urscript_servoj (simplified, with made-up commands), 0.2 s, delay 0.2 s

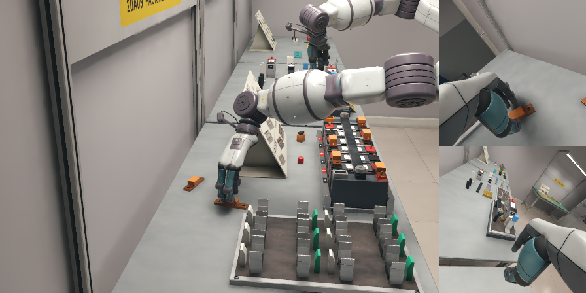R joints 152 49 -122 93 -88 115 -31, 719 -430 226, 0 0 -100, -42 -91 0, 25, tips 21 26 153, 22 89 154, 8 54 93. L joints 128 19 -124 53 80 -83 112, 977 283 26, -1 1 -100, -23 -97 0, 37, tips 22 -31 153, 33 -88 154, 9 -88 154. Torso joints 397. Base. Camera 829 1589 660, 13 -93 -35, -99 -14 0
right: servoj([2.6548, 0.8546, -2.1308, 1.6215, -1.5388, 2.0032, -0.5415])
right: rq_move(202)
right: set_thumb([0.021, 0.026, 0.153])
right: set_index([0.022, 0.089, 0.154])
right: set_middle([0.008, 0.054, 0.093])
left: servoj([2.2375, 0.3286, -2.1579, 0.9203, 1.3937, -1.4533, 1.9586])
left: rq_move(176)
left: set_thumb([0.022, -0.031, 0.153])
left: set_index([0.033, -0.088, 0.154])
left: set_middle([0.009, -0.088, 0.154])
set_torso([0.397])
set_base([0.000, 0.000, 0.0000])

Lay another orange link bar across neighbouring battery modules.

right: servoj([2.6545, 0.8550, -2.1309, 1.6208, -1.5387, 2.0028, -0.5426])
right: set_middle([0.009, 0.055, 0.092])
left: servoj([2.2074, 0.3225, -2.1537, 0.9038, 1.3758, -1.4356, 1.9690])
left: rq_move(197)
left: set_thumb([0.022, -0.036, 0.153])
left: set_index([0.033, -0.082, 0.155])
left: set_middle([0.009, -0.083, 0.154])
